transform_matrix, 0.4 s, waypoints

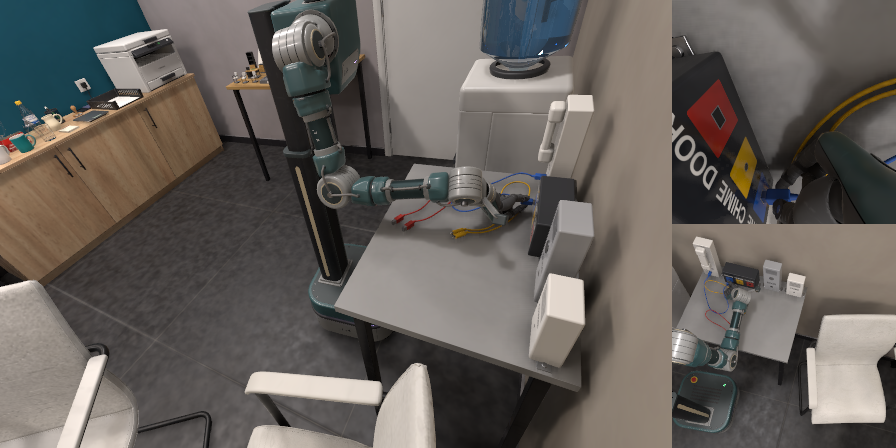R 588 -133 41, 77 63 -9, -18 8 -98, 0, tips 11 38 123, 16 59 125, 7 45 63, -10 43 56, -22 41 51. Base. Camera 473 -906 624, -38 67 -64, 92 36 -17
matrix: 0.615 -0.177 0.768 0.588 -0.770 0.075 0.634 -0.133 -0.170 -0.981 -0.090 0.041; gripper: 0.000; thumb: 0.011 0.038 0.123; index: 0.016 0.059 0.125; middle: 0.007 0.045 0.063; ring: -0.010 0.043 0.056; little: -0.022 0.041 0.051
base: 0.000 0.000 0.000

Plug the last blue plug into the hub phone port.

matrix: 0.382 -0.136 0.914 0.594 -0.913 0.097 0.396 -0.134 -0.142 -0.986 -0.087 0.045; thumb: 0.020 0.073 0.105; index: 0.024 0.022 0.104; little: -0.021 0.040 0.052
